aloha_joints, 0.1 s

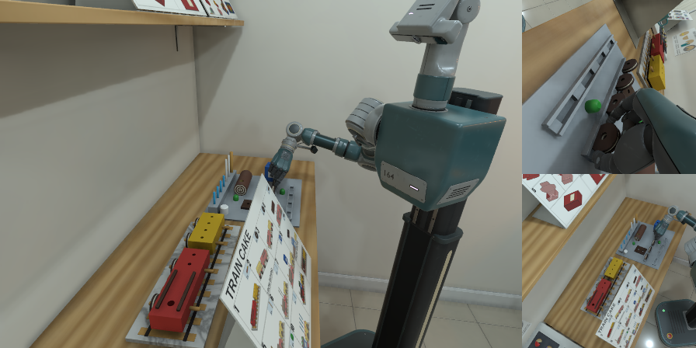R joints -48 25 72 104 95 -89 -108, 148 -522 36, 32 -21 -93, 56 83 1, 25, tips 15 19 124, 15 74 125, 7 45 63, -10 43 56, -22 42 51. Torso joints 702. Base. Camera 706 475 615, -40 -81 -43, -90 43 3
[-0.842, 0.440, 1.251, 1.815, 1.663, -1.559, -1.883, 0.26, 0.015, 0.019, 0.124, 0.015, 0.074, 0.125, 0.007, 0.045, 0.063, -0.010, 0.043, 0.056, -0.022, 0.042, 0.051, 0.702, 0.000, 0.000, 0.000]

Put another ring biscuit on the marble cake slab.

[-0.843, 0.442, 1.254, 1.816, 1.666, -1.561, -1.879, 0.11, 0.016, 0.031, 0.122, 0.017, 0.062, 0.123, 0.007, 0.045, 0.063, -0.010, 0.044, 0.055, -0.022, 0.042, 0.051, 0.702, 0.000, 0.000, 0.000]
